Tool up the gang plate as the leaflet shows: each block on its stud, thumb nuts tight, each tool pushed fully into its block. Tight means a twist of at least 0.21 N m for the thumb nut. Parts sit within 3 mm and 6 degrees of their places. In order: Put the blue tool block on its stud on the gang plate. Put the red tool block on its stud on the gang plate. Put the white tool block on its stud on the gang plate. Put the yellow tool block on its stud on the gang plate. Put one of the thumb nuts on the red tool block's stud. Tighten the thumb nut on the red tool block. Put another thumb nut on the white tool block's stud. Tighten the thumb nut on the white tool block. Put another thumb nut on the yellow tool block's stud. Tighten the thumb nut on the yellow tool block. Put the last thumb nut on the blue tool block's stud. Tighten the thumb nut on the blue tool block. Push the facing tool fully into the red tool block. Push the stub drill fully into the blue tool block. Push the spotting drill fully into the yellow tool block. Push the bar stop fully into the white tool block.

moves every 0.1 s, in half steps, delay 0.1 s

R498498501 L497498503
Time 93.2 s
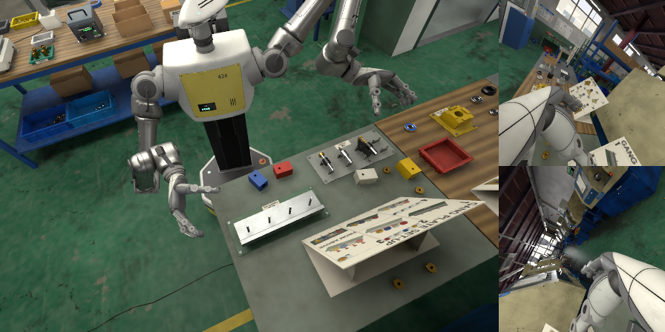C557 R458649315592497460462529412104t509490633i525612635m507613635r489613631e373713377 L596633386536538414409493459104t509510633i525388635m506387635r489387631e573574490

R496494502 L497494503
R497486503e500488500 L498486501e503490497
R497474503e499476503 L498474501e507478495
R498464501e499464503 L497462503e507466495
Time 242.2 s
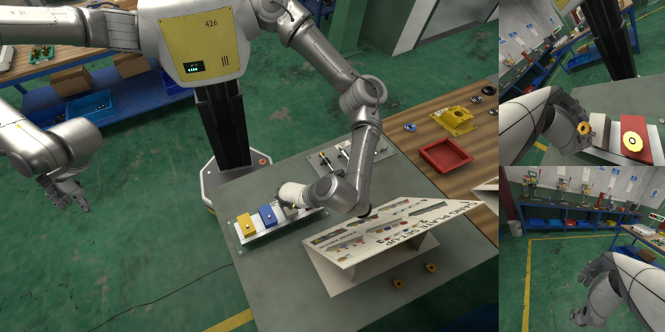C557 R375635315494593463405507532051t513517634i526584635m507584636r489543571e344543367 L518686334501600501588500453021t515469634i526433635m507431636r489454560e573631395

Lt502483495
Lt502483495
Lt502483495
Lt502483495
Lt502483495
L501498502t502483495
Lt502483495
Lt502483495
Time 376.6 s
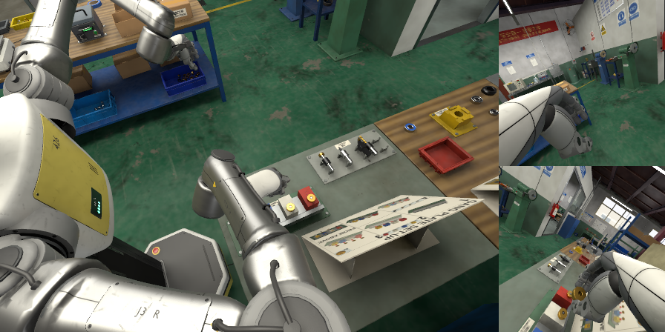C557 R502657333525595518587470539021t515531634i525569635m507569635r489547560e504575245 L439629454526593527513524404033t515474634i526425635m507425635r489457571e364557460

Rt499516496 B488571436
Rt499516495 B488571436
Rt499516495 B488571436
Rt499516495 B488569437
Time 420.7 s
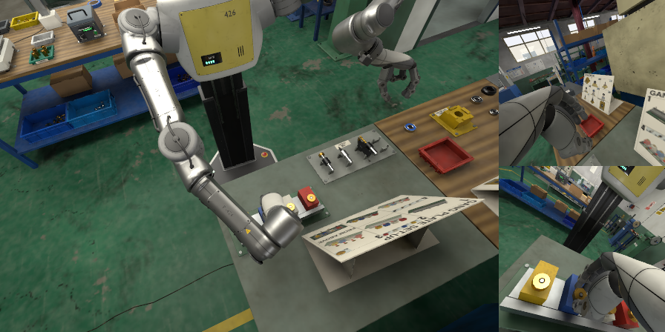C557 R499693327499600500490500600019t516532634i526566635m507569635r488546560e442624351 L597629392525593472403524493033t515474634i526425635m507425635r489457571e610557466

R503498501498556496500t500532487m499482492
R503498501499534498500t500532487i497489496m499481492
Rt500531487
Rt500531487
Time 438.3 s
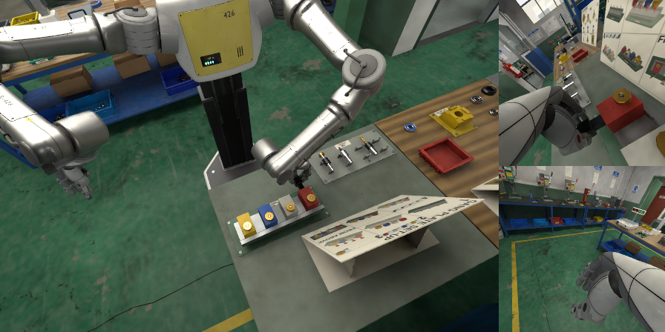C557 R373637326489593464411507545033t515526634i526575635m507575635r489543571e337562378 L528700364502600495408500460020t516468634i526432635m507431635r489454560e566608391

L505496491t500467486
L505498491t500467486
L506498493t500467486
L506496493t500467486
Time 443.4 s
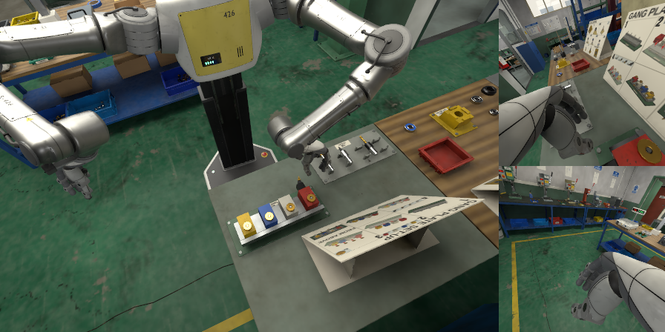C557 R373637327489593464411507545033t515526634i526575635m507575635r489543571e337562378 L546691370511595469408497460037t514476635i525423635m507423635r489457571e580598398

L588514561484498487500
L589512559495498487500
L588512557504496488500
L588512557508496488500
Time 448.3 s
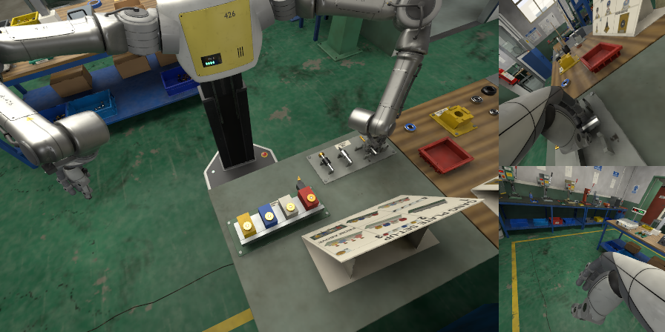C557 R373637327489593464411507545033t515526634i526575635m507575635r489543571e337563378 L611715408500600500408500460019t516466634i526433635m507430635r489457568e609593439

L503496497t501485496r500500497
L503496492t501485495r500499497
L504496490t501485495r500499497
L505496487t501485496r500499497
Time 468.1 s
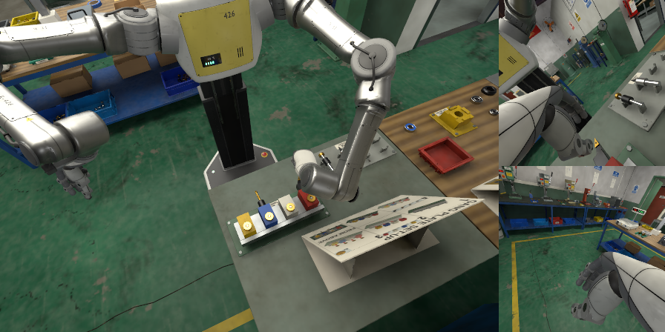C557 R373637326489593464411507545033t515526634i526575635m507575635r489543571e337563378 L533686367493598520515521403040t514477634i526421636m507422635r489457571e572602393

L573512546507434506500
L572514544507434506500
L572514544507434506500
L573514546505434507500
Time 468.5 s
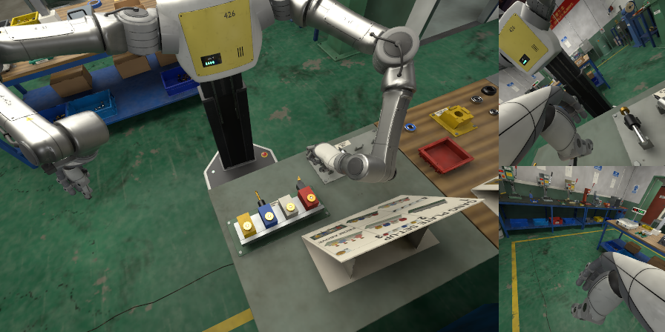C557 R373637327489593464411507545033t515526634i526575635m507575635r489543571e337563378 L548689376480596519558527423040t514477634i526421636m507422635r489457571e591606411

L571512547503434507500
L571514547501434508500
L571514547499436509500
L570514549499434509500
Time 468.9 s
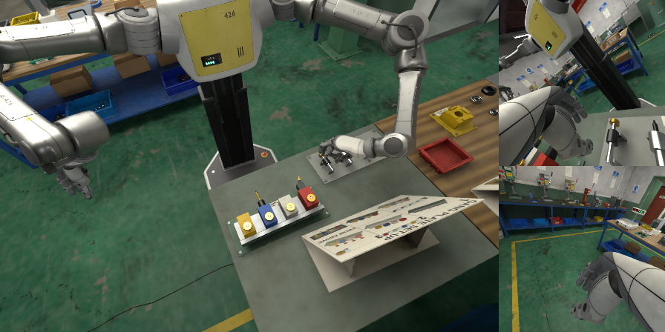C557 R373637327489593464411507545033t515526634i526575635m507575635r489543571e337563378 L564692385467594507587533464040t514477634i526421636m507422635r489457571e609608440

L570512549499434509500
L567512548497434510500
L566514546497436510500
L560514542497440508500
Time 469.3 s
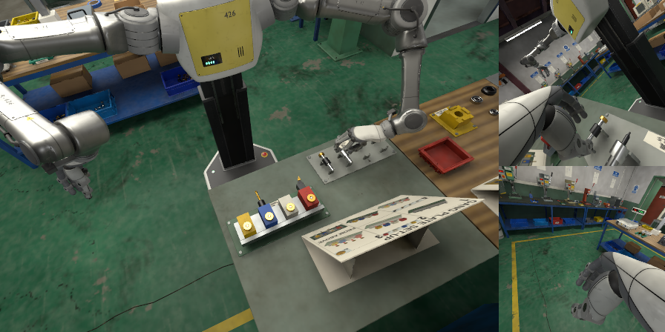C557 R373637327489593464411507545033t515526634i526575635m507575635r489543571e337563378 L579694394462592490592539508040t514477634i526421636m507422635r489457571e615607465

L550512538498448505500
L535508529497462503500
L523504519499476503500
L510502509498488501500
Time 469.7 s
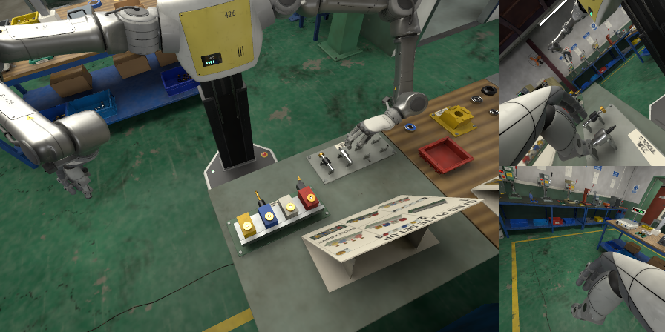C557 R373637327489593464411507545033t515526634i526575635m507575635r489543571e337563378 L587696399464591478585542532040t514477634i526421636m507422635r489457571e615605477

hold
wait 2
L499498503
hold
hold
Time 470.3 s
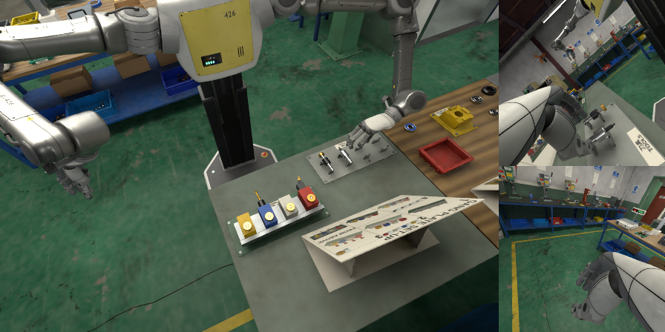C557 R373637327489593464411507545033t515526634i526575635m507575635r489543571e337563378 L588696400464590477584542535040t514477634i526421636m507422635r489457571e615605480

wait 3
L496498500
hold
L496498500
hold
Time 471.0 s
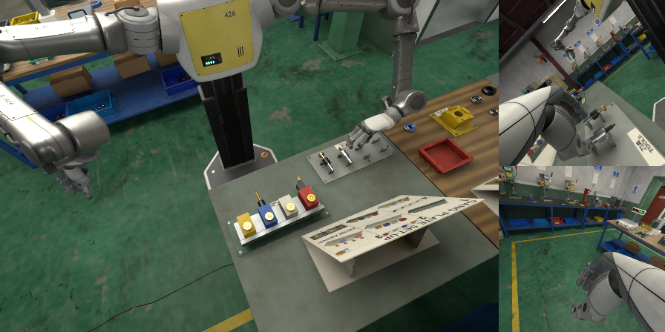C557 R373637327489593464411507545033t515526634i526575635m507575635r489543571e337563378 L587696400464591477584542535040t514477634i526421636m507422635r489457571e615605480

hold
L493508503
L487520505501500502500
L479536506
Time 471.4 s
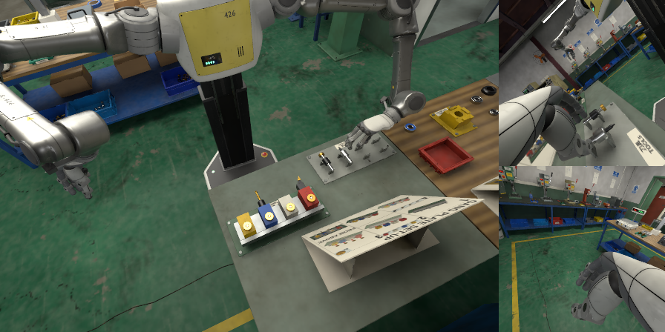C557 R373637327489593464411507545033t515526634i526575635m507575635r489543571e337563378 L586698400464590477584542535040t514477634i526421636m507422635r489457571e615607479

L474548504t500499500i500502500m500502500
L475546502t500498500
L480538499t501490499i499506499m500505499r500499498
L487524499t500499500i500501500m499500500r500499500
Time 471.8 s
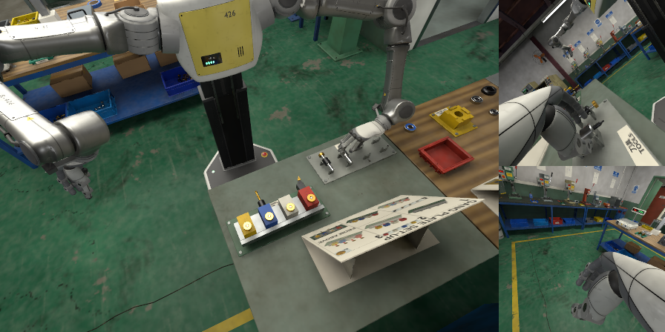C557 R373637327489593464411507545033t515526634i526575635m507575635r489543571e337563378 L582707400463590477583543535037t514476634i526423636m507424635r489457571e614613478

L493512499m500499500r500500501
hold
L498500501
Lt500501500i500502500m500501500
Li500506500m500505500
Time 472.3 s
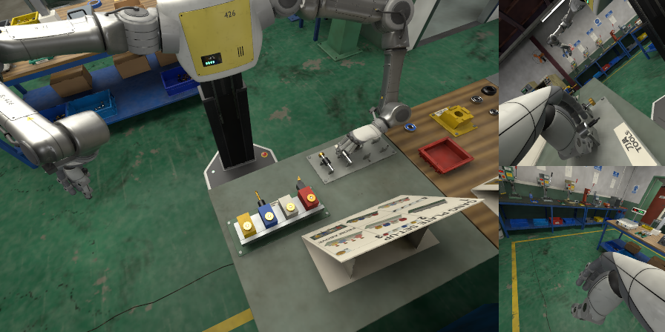C557 R373637327489593464411507545033t515526634i526575635m507575635r489543571e337563378 L580710399463590477583543535036t514476634i526424636m507423635r489457572e614615477

hold
Li500506500m500505500
Li500506500m500505500
Li500506500m500505500
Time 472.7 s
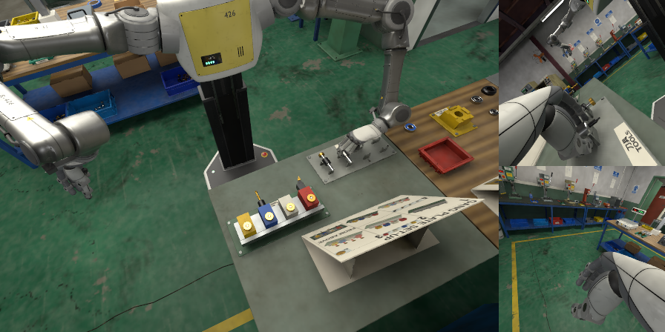C557 R373637327489593464411507545033t515526634i526575635m507575635r489543571e337563378 L580710399464590477583543535030t514476634i526431636m507429635r489457572e614616477

Li500506499m500505500
Li500501499m500505500
Lt500494500i499505499m500502499r500500499
Lt501483497i498509497m499506497r500500497
Lt502474493i497514495m499511494
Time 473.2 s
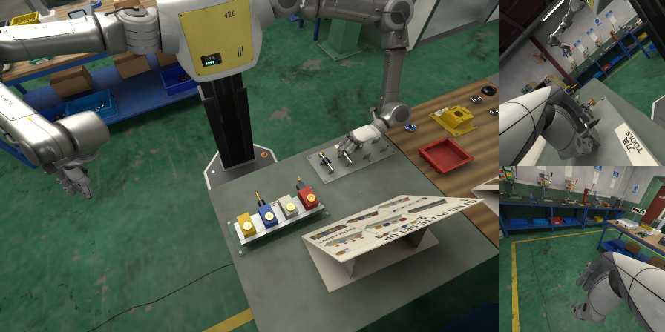C557 R373637327489593464411507545033t515526634i526575635m507575635r489543571e337563378 L580710399464590477583543535024t515474634i526434636m507433635r489457571e614615477

Lt502474491i497515494m499512494r500500497
Lt502474491i497517494m499514494r500500497
Lt502474491r500500497
Lt502475492r500500497
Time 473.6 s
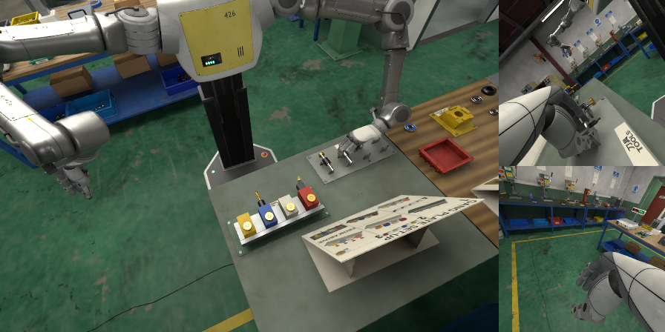C557 R373637327489593464411507545033t515526634i526575635m507575635r489543571e337563378 L580710399463590477584543535020t515471633i525435635m506434635r489457567e614616477

Lt502474492r500499497
Lt502474491r500499497
Lt502474491r500499497
L500490504t502474491
L499480503t501474491r500499498
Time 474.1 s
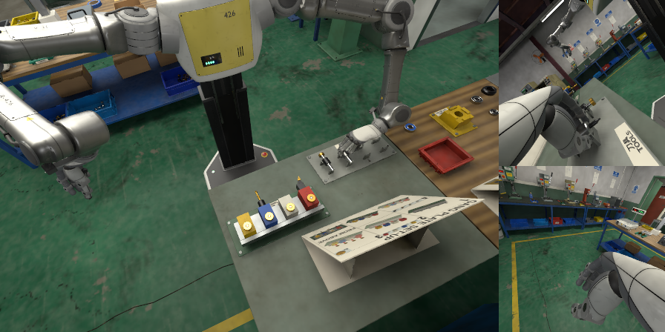C557 R373637327489593464411507545033t515526634i526575635m507575635r489543571e337563378 L580710399464590477584543535020t515471634i525435636m506435635r489455562e614616477

L488466498t501474491
L473454492t501473491m500511495r500499499
L446452479t501472491r500499499
L424456466501500497500t501472491e504478483
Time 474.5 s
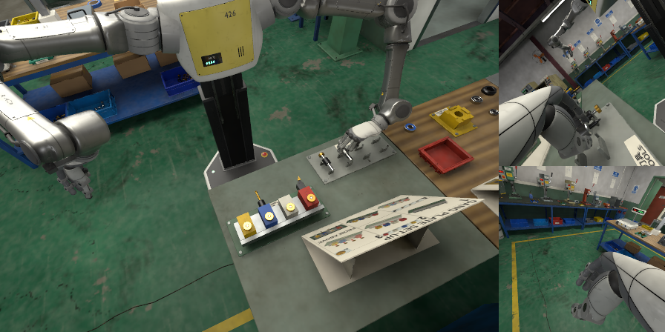C557 R374637327489593464411507545033t515526634i526575635m507575635r489543571e337563378 L577703398464590477584542535020t515472634i525436635m506436635r489454561e614611478

L410458459t501472491i498515495e503484471
L405458457501500497500t501472491
L400460456t501472491
L400460456499500498500t501472491
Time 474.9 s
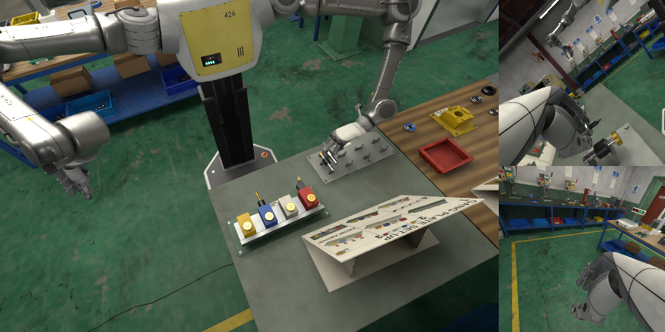C557 R373637326489593464411507545033t515526634i526575635m507575635r489543571e337563378 L558695389466592479585540536020t515472634i526436636m507436635r489454560e615608473

L400462456499500498500t501472491
L400462456t501472491
L402462456501500497500t501472491
L400462456t501472491
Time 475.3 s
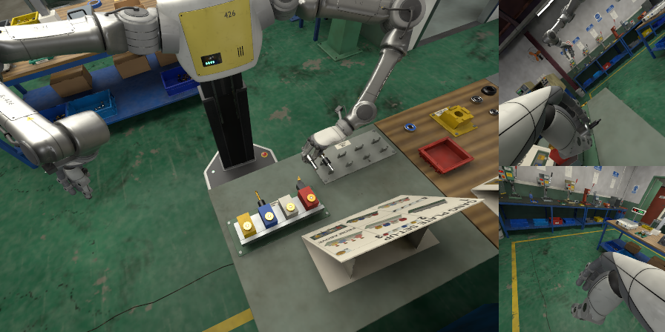C557 R373637327489593464411507545033t515526634i526575635m507575635r489543571e337563378 L536687379467592479585538536020t515472634i526436636m507436635r489454560e614609462

L400460456t501472491
L403460458499502498500t501472491
L403460458t501472491
L403460458501500497500t501472491
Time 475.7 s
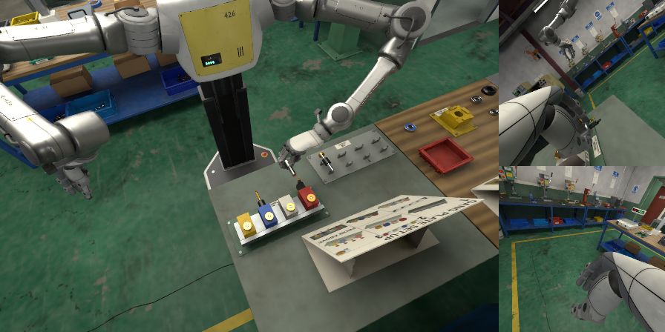C557 R373637327489593464411507545033t515526634i526575635m507575635r489543571e337563378 L515680369469593480586536535020t515472634i526436636m507436635r489454560e610606444

L401462458501500497500t500472491
L403462458t500472491
L405466459499500498500t500472491
L411476461498500496500t500472491
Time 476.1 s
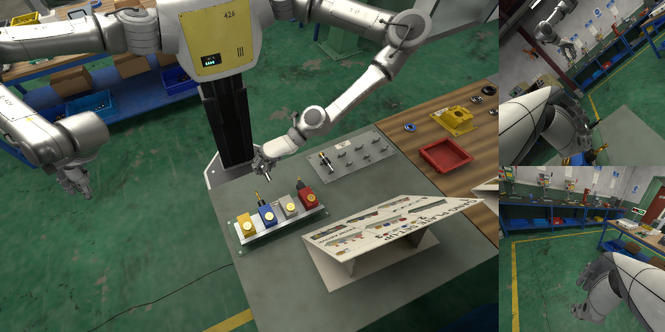C557 R373637326489593464411507545033t515526634i526575635m507575635r489543571e337563378 L494672360470594481587535536020t515472634i526436636m507436635r489454560e600601422

L421508465500500496500t500472491
L432540471t500472491
L445570477t500472491
L456588481499500498500t500472491
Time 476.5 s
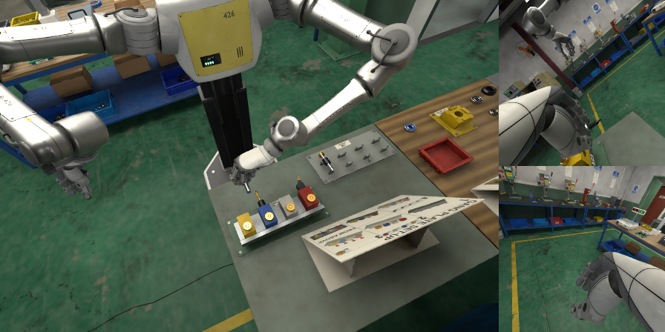C557 R373637326489593464411507545033t515526634i526575635m507575635r489543571e337563378 L478677352473595482588532536020t515472634i526436636m507436635r489454560e587601405

L463594483t500472491
L469586482499500498500t500472491
L482566482t500472491
L495544483t500472491
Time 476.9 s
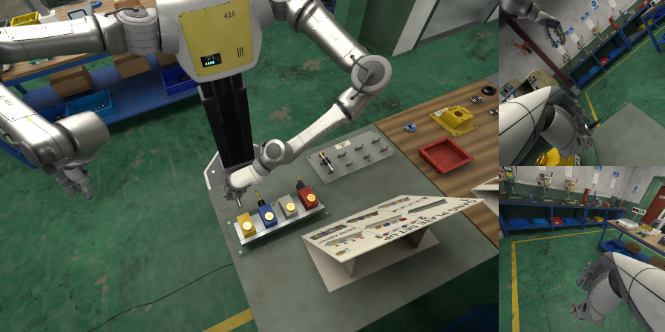C557 R373637326489593464411507545033t515526634i526575635m507575635r489543571e337563378 L470696348474595483588531536020t515472634i526436636m507436635r489454560e577618400

L504526488t500472491i497515494
L506512493t500472491
L506504498t500472491
Lt500472491
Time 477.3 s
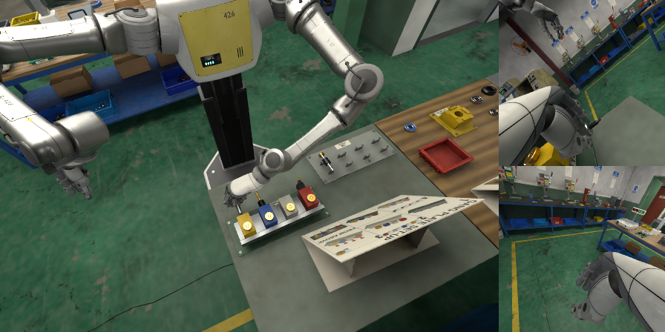C557 R373637326489593464411507545033t515526634i526575635m507575635r489543571e337563378 L470701345474595482588531536020t515472634i525437636m507436635r489454560e573624401

Lt500472491
Lt500472491
Lt499472491
Lt499472491m500510496
Lt499472491
Lt499472491
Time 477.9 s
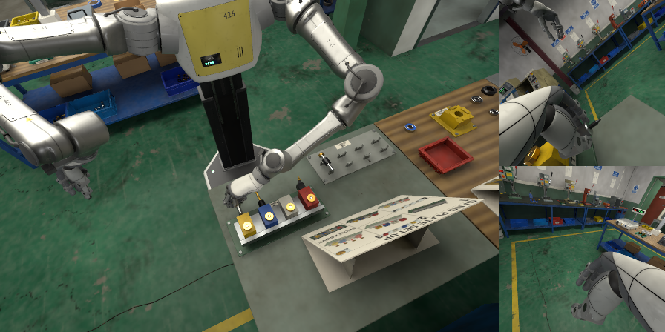C557 R373637326489593464411507545033t515526634i526575635m507575635r489543571e337563378 L470701345474595482588531536020t515472634i525437636m507436635r489454560e573624401

Lt499472491
Lt499472491
L503496503t499472491
L504496505t499472491
Lt499472491m499511495
Lt499472491
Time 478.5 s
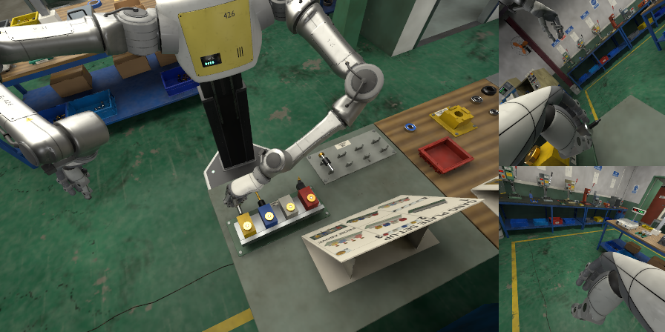C557 R373637326489593464411507545033t515526634i526575635m507575635r489543571e337563378 L470701345474595482588531536020t515472634i525437636m507436635r489454560e574624401

Lt499472491
Lt499472491
L503498501500498500500t499472491
L503498497t499472491
L502496495499496498500t499472491
